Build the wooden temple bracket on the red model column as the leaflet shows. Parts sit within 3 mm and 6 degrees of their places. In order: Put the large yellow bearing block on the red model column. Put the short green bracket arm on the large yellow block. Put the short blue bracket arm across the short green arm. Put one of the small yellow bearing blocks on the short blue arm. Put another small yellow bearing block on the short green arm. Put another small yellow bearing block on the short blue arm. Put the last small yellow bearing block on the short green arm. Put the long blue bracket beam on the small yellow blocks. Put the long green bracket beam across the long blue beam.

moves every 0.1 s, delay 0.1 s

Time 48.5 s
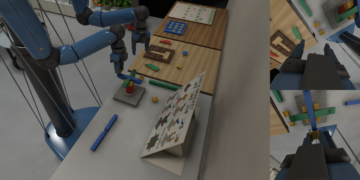C546 R482670449500600500460500408029e415617406 L511664485500600500407500463070e434617503

hold
hold
R500501500
R500503500
R500505500
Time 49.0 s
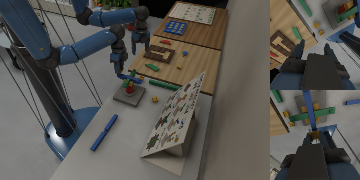C546 R482670449500600500460500409029e415617406 L511664485500600500407500463070e434617503

R500506500
R501505500
R500505500
R500504500
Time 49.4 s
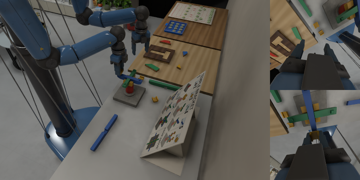C546 R482673449500600499460500409029e415617406 L511664485500600500407500463070e434617503

hold
hold
R500500500500500500517 L500500500500500500488
hold
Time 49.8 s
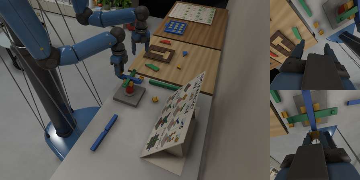C546 R482674449500600500460500409029e415617406 L511664485500600500407500463070e434617503

hold
hold
hold
hold
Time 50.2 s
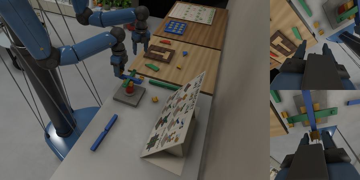C546 R482674449500600499460500409046e415617406 L511664485500600500407500463058e434617503

R500497500 L499501500500498500500
R500487500 L497509499500492500500
R500477496 L494518499500485500500
R500477478 L492525499500483500500
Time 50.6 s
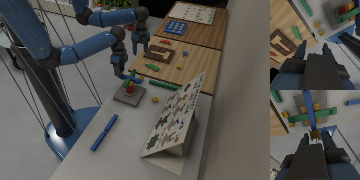C546 R482671449500600500460500409046e415617406 L510666485500600500409500458058e433617503

R498482460 L491531498500483500500
R492489451 L490534498500483500500
R485497449 L489535498500483500500
R476505451 L489535497500483500500
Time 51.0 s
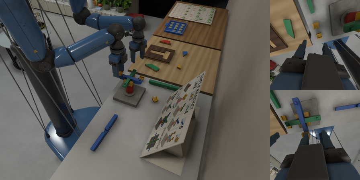C546 R481663435500600500459500409046e409617402 L506679485500600500424500436058e429618504

R470509455 L489534498500483500500
R465511459 L490530499500483499500
R463511462 L492525499500483499500
R463509464 L494519498500483500500
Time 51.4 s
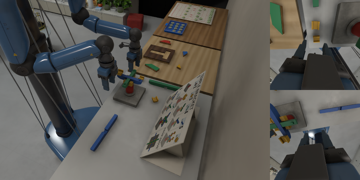C546 R469666414500600500460500409046e392617396 L502694483500600500443500418058e427618504

R467507467 L496513498500485500500
R475506473 L499507499500492500500
R483504481500500500500
R491502490
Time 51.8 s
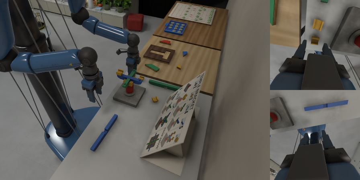C546 R456670399501600500460500409046e376613399 L500701483500600500461500408058e427618504

hold
hold
hold
L499514500500499500500
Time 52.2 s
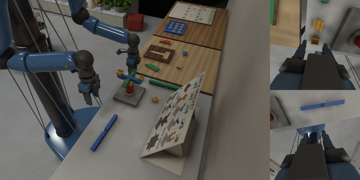C546 R453670397500600500460500409046e373612401 L500701483500600500461500408058e427618504

L499526500500498500500
L500523500
L500514500
L500507500
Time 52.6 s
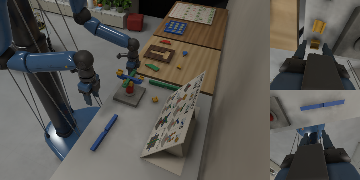C546 R453670397500600500460500409046e373612401 L500709483499600500463500407058e430617503

hold
hold
hold
L500500500500500500461
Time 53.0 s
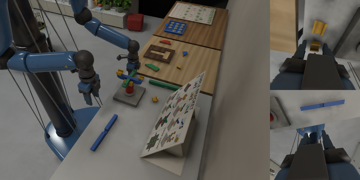C546 R453670397500600500460500409046e373612401 L500711483500600500463500407058e431617503

L500500500
hold
hold
hold
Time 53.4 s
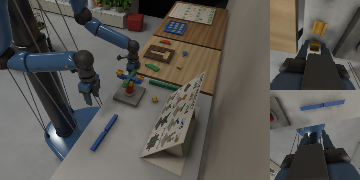C546 R453670397500600500460500409046e373612401 L500711483500600500463500407038e431617503

hold
L500494500
L500484500
L498472497
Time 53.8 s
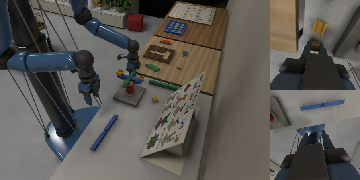C546 R453670397500600500460500409046e373612401 L500710483500600500463500407030e431617503

L496460492
L492453488500501500500
L490450484
L491451481500501500500
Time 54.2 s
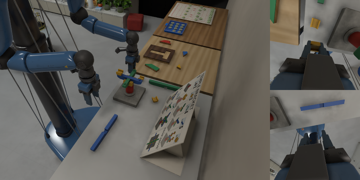C546 R453670397500600500460500409046e373612401 L498693480500600500462500407030e424617505

L493452477
L500460471500501501500
L510473464
L515486464499501501500
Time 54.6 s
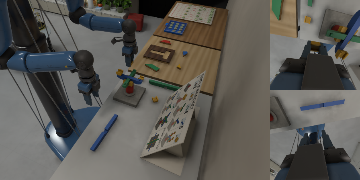C546 R453670397500600500460500409046e373612401 L496673469501600500461500408030e425617506

L514497470499502500500
L510502481
hold
hold
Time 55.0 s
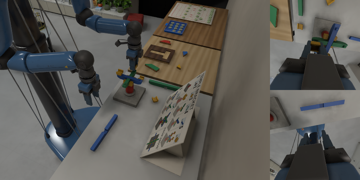C546 R454670396500600500460500409046e373612401 L502670457500600500459500409030e435617500

hold
hold
hold
L501502500
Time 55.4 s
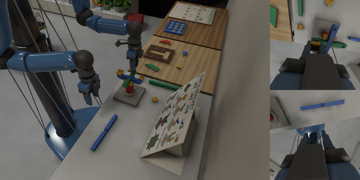C546 R453670397500600500460500409046e373612401 L502670457500600499459500409030e435617500

L500504502
L499504502
L499505501
L500505500
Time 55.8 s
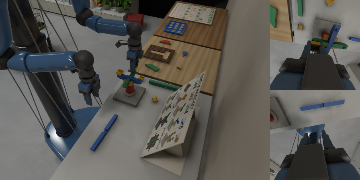C546 R453670397500600500460500409046e373612401 L502672457500600500459500409030e434617500

L500505500
L500504500
hold
hold
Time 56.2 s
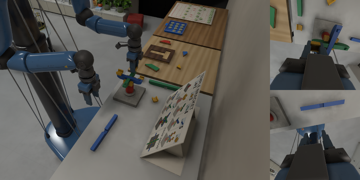C546 R453670397500600500460500409046e373612401 L502674457500600500459500409030e434617500

L500500500500500500528
hold
hold
hold
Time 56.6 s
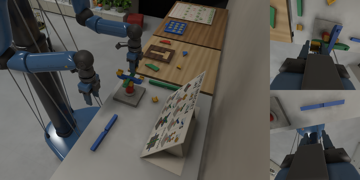C546 R453670397500600500460500409046e373612401 L502674457500600500459500409046e434617500

hold
hold
hold
L500492500
L500481500
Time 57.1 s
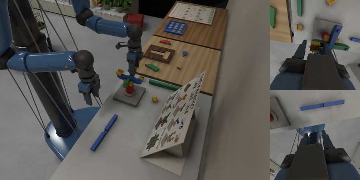C546 R453670397500600500460500409046e373612401 L502674457500600500459500409058e434617500

L505475509
L514475523500501500500
L520486534
L523500540501501500500
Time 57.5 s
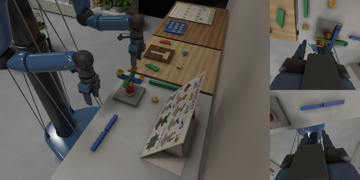C546 R453670397500600500460500409046e373612401 L505664462500600499459500409058e435617500

L520518537501502500500
L515534527500502500500
L509544517500502500500
L505549508
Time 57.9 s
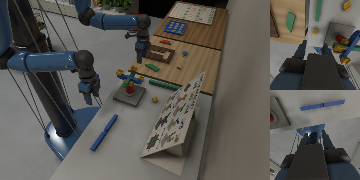C546 R453670397500600500460500409046e373612401 L514674478500600499456499410058e437617501

L502549501501502499500
L500546496
L499538494500502500500
L498528495500502500500
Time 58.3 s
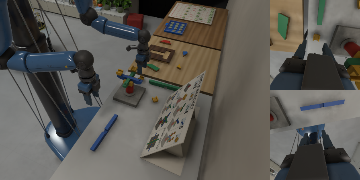C546 R453670397500600500460500409046e373612401 L514694478500600500454500411058e439617501

L498517496
hold
hold
hold
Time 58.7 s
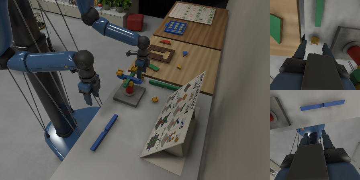C546 R453670397500600500460500409046e373612401 L514701477500600500453500412058e442616500

hold
L500514501
L500527501
L500524500
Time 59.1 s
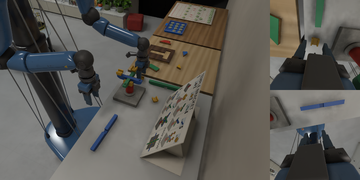C546 R453670397500600500460500409046e373612401 L514705477500600500453500412058e442616500

L500514500
L499507500
hold
hold
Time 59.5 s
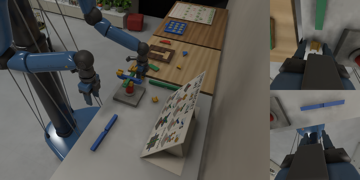C546 R454670397500600500460500409046e373612401 L514711477500600500453500412058e446616499

L500499500
hold
L500500500500500500461
hold
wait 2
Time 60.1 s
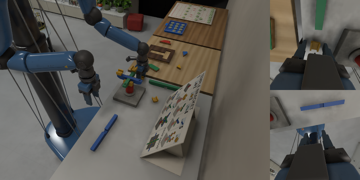C546 R453670397500600500460500409046e373612401 L514711477500600500453500412058e446616499

hold
hold
hold
hold
L500494500
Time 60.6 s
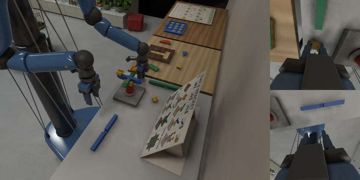C546 R453670397500600500460500409046e373612401 L514711477500600500453500412029e446616499

L500484500
L505473498
L514463495
L517457488500499500500
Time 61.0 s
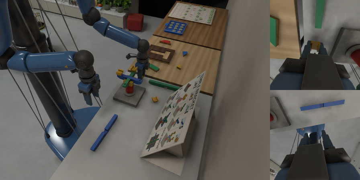C546 R453670397500600500460500409046e373612401 L515704477500600500453500412029e443616499

L513455480500498501500
L506456472500498501500
L499457466500498500500
L493462462
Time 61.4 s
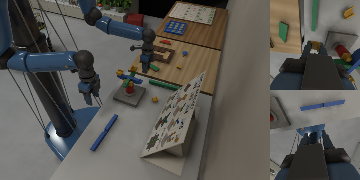C546 R454670397500600500460500409046e373612401 L520684469500600500455500411029e446615497

L488469459500499500500
L483477457500498501500
L481486457
L482496462499498500500
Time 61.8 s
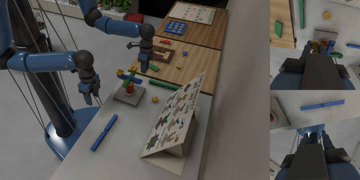C546 R453670397500600500460500409046e373612401 L516670451500600500457501410029e447614492

L485503472499498500500
L489504483
hold
hold
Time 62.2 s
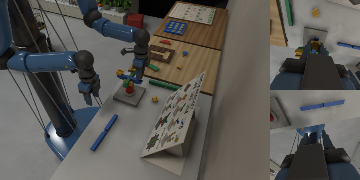C546 R453670397500600500460500409046e373612401 L509670438500600500459500409029e447614488

hold
L500501500
hold
L501503499
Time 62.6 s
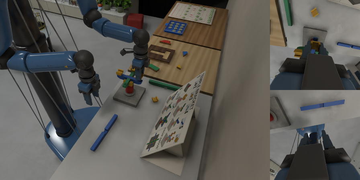C546 R453670397500600500460500409046e373612401 L509670438500600500459500409029e447614488

L501504500
L501505501
L500505501
L500505500
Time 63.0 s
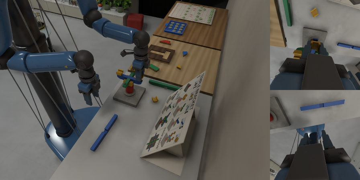C546 R453670397500600500460500409046e373612401 L510672437500600500459500409029e447614488

L499505500
hold
L500501500
hold
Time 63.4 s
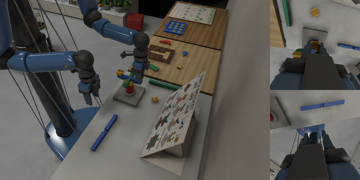C546 R453670397500600500460500409046e373612401 L509674438500600500459500409029e447614488

hold
L500499500500500500528
hold
hold
L500500500
